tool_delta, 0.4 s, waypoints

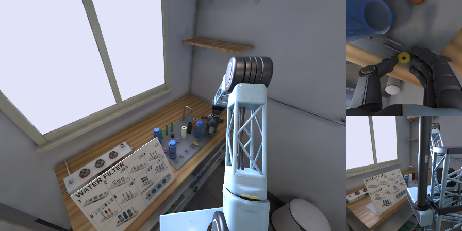R 305 784 733, 0 100 2, 35 -1 94, 31, tips 0 -28 176, 30 26 179, 0 26 179, -30 26 178. Base. Camera 1637, 0 64 77, 100 0 0

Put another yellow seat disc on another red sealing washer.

R500500500500500500490t500505500i500494500m500494500r500494500 B500500500
